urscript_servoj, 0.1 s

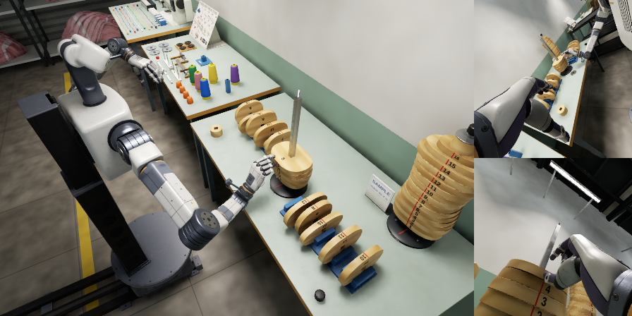R joints -3 70 -40 102 -97 -81 150, 501 -434 186, 99 -12 5, -5 1 100, 18, tips 15 23 124, 16 67 126, 7 45 63, -10 43 56, -22 42 51. L joints 6 69 26 130 121 -78 -26, 355 251 334, 12 -32 -94, -32 88 -34, 96, tips 15 12 123, 21 -106 124, 4 -106 125, -13 -107 122, -28 -104 102. Torso joints 593. Base. Camera -110 -998 998, 44 58 -69, 76 -65 -6
servoj([-0.0517, 1.2171, -0.7052, 1.7735, -1.6948, -1.4179, 2.6140]) # right
rq_move(208) # right
set_thumb([0.015, 0.023, 0.124]) # right
set_index([0.016, 0.067, 0.126]) # right
set_middle([0.007, 0.045, 0.063]) # right
set_ring([-0.010, 0.043, 0.056]) # right
set_little([-0.022, 0.042, 0.051]) # right
servoj([0.1095, 1.2018, 0.4593, 2.2618, 2.1182, -1.3557, -0.4509]) # left
rq_move(0) # left
set_thumb([0.015, 0.012, 0.123]) # left
set_index([0.021, -0.106, 0.124]) # left
set_middle([0.004, -0.106, 0.125]) # left
set_ring([-0.013, -0.107, 0.122]) # left
set_little([-0.028, -0.104, 0.102]) # left
set_torso([0.593])
set_base([0.000, 0.000, 0.0000])

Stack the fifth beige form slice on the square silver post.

servoj([-0.0846, 1.2081, -0.6939, 1.8494, -1.6314, -1.4452, 2.5456]) # right
rq_move(215) # right
set_thumb([0.015, 0.026, 0.124]) # right
set_index([0.016, 0.068, 0.126]) # right
set_middle([0.007, 0.044, 0.066]) # right
set_ring([-0.010, 0.041, 0.058]) # right
set_little([-0.022, 0.041, 0.053]) # right
set_base([0.000, 0.000, -0.0002])
